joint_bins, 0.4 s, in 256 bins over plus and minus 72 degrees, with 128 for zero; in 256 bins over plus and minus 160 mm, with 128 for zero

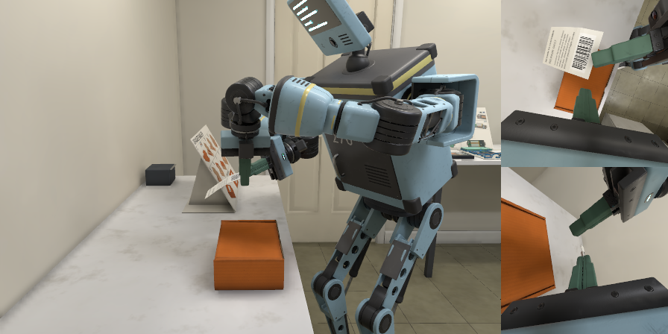R joints 113 7 -104 114 12 -103 27, 532 31 986, 96 1 -29, 29 -19 94, 0. L joints 113 21 -75 75 95 -96 -62, 570 85 986, -10 -20 -97, -90 45 0, 0. Torso joints 409. Base. Camera 1017 833 1223, -51 -83 -23, -85 53 -1

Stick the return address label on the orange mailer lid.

113 107 119 102 119 130 134 0 122 123 126 108 125 135 105 1 129 128 128 128
